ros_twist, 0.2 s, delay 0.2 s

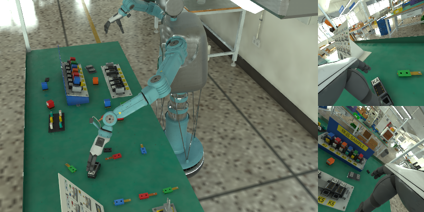R 442 -320 1076, 0 0 -100, 100 0 0, 96, tips 15 -11 123, 21 104 124, 4 105 125. L 493 720 871, 25 -6 -97, -21 -98 0, 96, tips 15 11 123, 21 -105 125, 4 -105 125. Base. Camera 269 1815 1993, -6 -80 -59, -100 5 3

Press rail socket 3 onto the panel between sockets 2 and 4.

right_twist: {linear: {x: 0.000, y: 0.000, z: 0.000}, angular: {x: 0.00, y: 0.00, z: 0.00}}
right_gripper: {position: 0.096}
right_thumb: {thumb_x: 0.000, thumb_y: 0.000, thumb_z: 0.000}
right_index: {index_x: 0.000, index_y: 0.000, index_z: 0.000}
right_middle: {middle_x: 0.000, middle_y: 0.000, middle_z: 0.000}
left_twist: {linear: {x: 0.006, y: -0.010, z: -0.118}, angular: {x: 0.00, y: -0.01, z: -0.04}}
left_gripper: {position: 0.096}
left_thumb: {thumb_x: 0.000, thumb_y: 0.000, thumb_z: 0.000}
left_index: {index_x: 0.000, index_y: 0.000, index_z: 0.000}
left_middle: {middle_x: 0.000, middle_y: 0.000, middle_z: 0.000}
cmd_vel: {linear: {x: 0.000, y: 0.000}, angular: {z: 0.00}}
